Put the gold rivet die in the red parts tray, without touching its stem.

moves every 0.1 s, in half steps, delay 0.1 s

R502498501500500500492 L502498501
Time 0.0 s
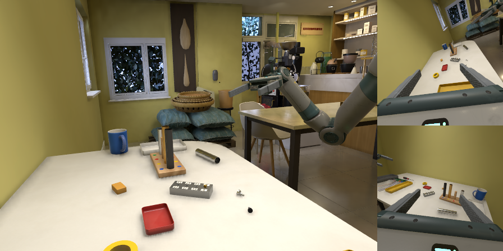C513 R555520474425520437437508577128e662568502 L546513291442524578581531551128e657542238

R496502489501502498500
R487506472505504494481
R471516443508506488500
R457524416513508482484
R448532397514512478500e431492488
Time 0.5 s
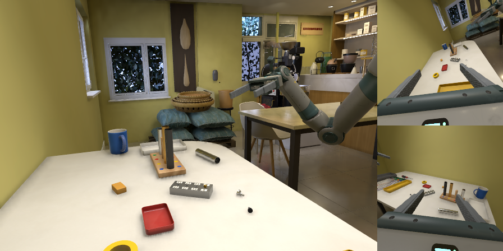C513 R552521469425525439439509579091e660567502 L546513291442524578581531551128e657541238

R446536387515514476484e413490478
R445538385516514474500e401492466
R446538383518514475484e391488454
R448540384518514475500e385488443
R448542384518514475484e383488429
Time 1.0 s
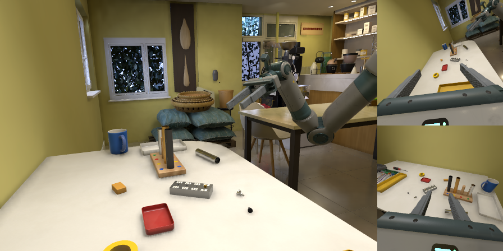C513 R541529447426544449448509585056e644565498 L545513291442524578581531551128e657541238

R450542384516514474500e384486418
R449544386516512474496e389484407
R449546386516512474500
R449548386518512475500e398468416
R451552387518514475500e401448443
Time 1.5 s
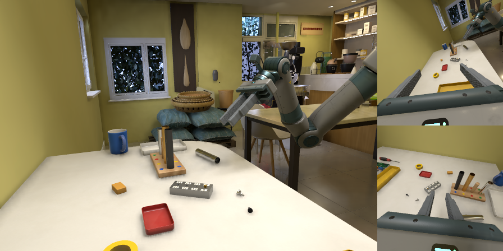C513 R530539424431562462457508590036e622563482 L545513291442524578580531551128e657541238

R451556392518514475500e401430466
R451564396516514474500e403420475
R450570402516512474500e405414472
R451574416515512476500e418426462
R455574431514510478500e432436460
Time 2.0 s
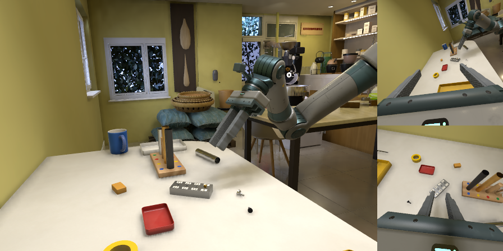C513 R519551402441577477467503594036e602551473 L545513291442524578580531551128e657541238

R464568453510510483500e450454464
R473558472509508486500
R483540488504504491500
R492522494
hold
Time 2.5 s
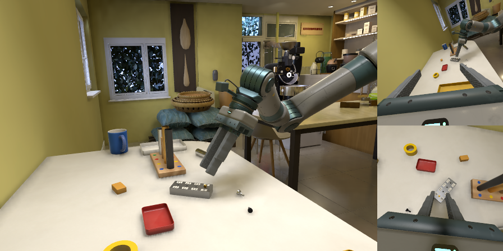C513 R512563394448584486473500596036e593542467 L545513291442524578581531551128e657542238

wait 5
R503496503
hold
hold
hold
R493516501500500500495
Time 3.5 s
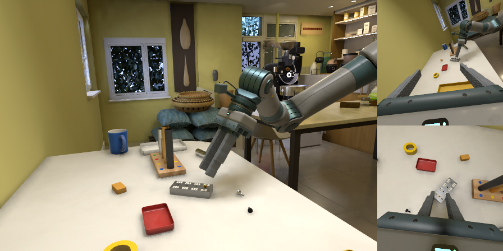C513 R512564394449585485473500596036e592542466 L545513291442524578581531551128e657542238

R485536500
R484546497
R487542499500500500495
R496528500
R499516502500500500495
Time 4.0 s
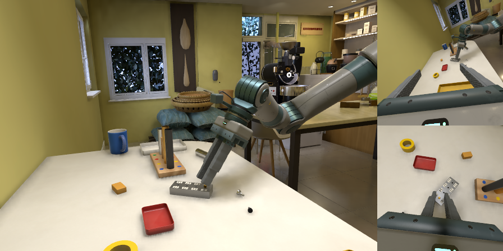C513 R509571393449585486473500596026e593543465 L545513291442524578581531551128e657542238

hold
R502502501
hold
R502498501500500500495
hold
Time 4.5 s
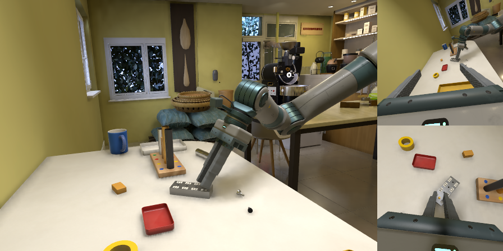C513 R509572393449585486473500596016e594544465 L545513291442524578581531551128e657542238

R502498501500500500495
hold
R502498501499500502497
hold
R501498503500500500497
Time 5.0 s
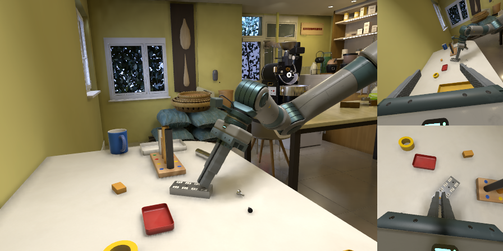C513 R509572393449585486473500596008e594544465 L546513291442524578581531551128e657542238

hold
hold
hold
R501492503
R501486503
R501476503
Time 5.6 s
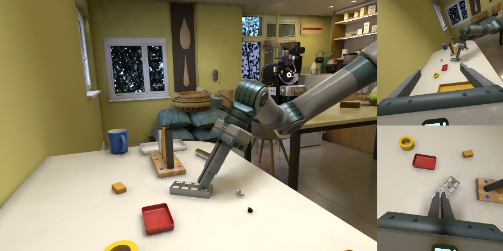C513 R509572393449585486473500596007e594544465 L545513291442524578581531551128e657542238

R503466503
R503458503
R500452500
R490454489
R474456475500498500500
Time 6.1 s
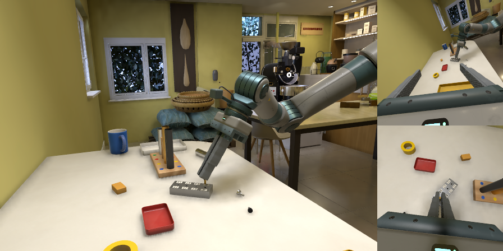C513 R509566393449585486473500596007e592541465 L545513291442524578581531551128e657542238

R454464452
R435472435500496500500
R425482424499494502500
R420492419499494502500
R419504419499494502500
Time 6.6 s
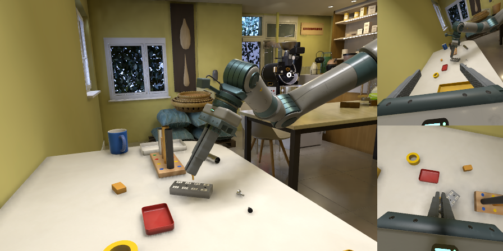C513 R500560384450585485471500596007e585534454 L545513291442524578580531551128e657542238

R420514419499494502500
R429524430499494502500e475446416
R442532440e481454425
R456534458
R470532473499498502500
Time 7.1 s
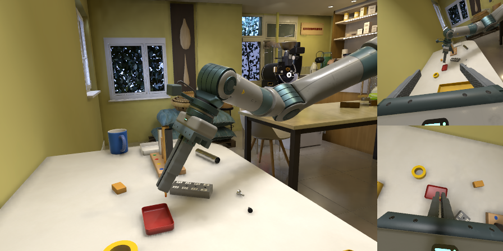C513 R484563369451585483467500594007e579524437 L545513291442524578580531551128e657541238

R484520486
R494512495
hold
hold
hold
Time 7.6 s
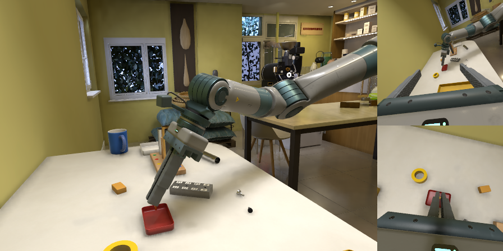C513 R480567365450585482466500594007e578522432 L545513291442524578581531551128e657541238

hold
R503512503
R503524503
R503530503
R502526501
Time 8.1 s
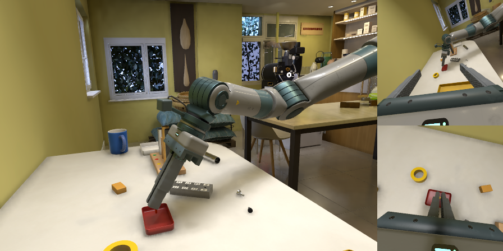C513 R480570365450585482466500594007e579523432 L546513291442524578581531551128e657541238

R502516501
R502510501
hold
hold
hold
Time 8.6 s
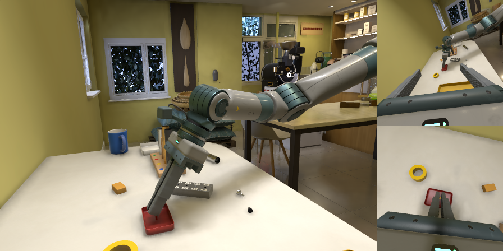C513 R480573365450585482466500594007e579524431 L546513291442524578581531551128e657541238

R503500503500500500521
hold
hold
hold
R504486502
R504470502
